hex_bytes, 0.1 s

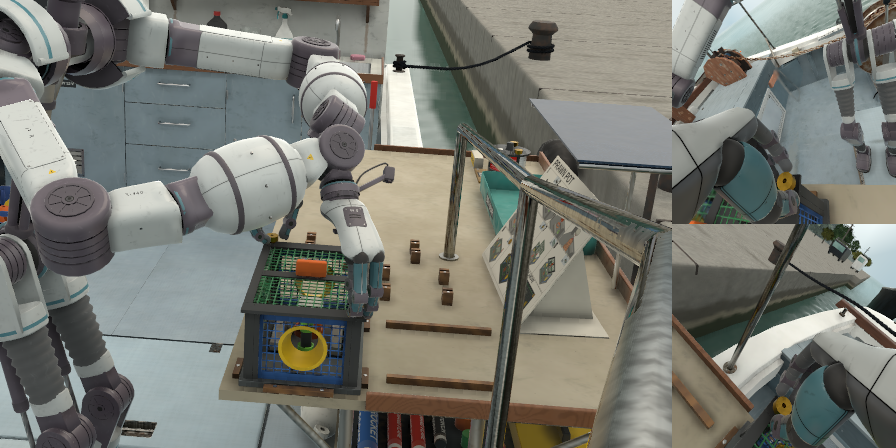R 75 611 1348, 1 100 0, 26 0 -97, 25, tips 21 35 152, 30 82 155, 5 79 154. L -88 610 1656, 0 100 0, 90 0 43, 25, tips 23 -34 152, 31 -80 154, 5 -79 154. Base. Camera 1659, 2 33 94, 100 -6 0

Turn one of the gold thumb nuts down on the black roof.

800800800800800800C7B800800800800800800800800800800800800800800800CD17FE7F0801800800800800800800800800800
